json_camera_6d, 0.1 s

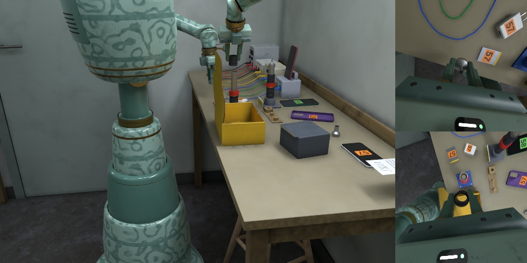R 133 -279 1351, 1 74 68, 100 -7 6, 31. L 65 -236 1666, 9 91 40, 23 38 -90, 28. Base. Camera 1346, -3 -92 -39
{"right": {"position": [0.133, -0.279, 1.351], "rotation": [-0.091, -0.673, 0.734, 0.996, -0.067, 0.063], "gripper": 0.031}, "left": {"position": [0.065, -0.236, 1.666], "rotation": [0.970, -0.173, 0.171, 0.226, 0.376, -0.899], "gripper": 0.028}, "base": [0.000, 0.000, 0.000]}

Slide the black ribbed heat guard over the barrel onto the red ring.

{"right": {"position": [0.147, -0.275, 1.390], "rotation": [-0.146, -0.674, 0.724, 0.989, -0.087, 0.118], "gripper": 0.025}, "left": {"position": [0.065, -0.236, 1.666], "rotation": [0.970, -0.174, 0.170, 0.226, 0.376, -0.899], "gripper": 0.018}, "base": [0.000, 0.000, 0.000]}
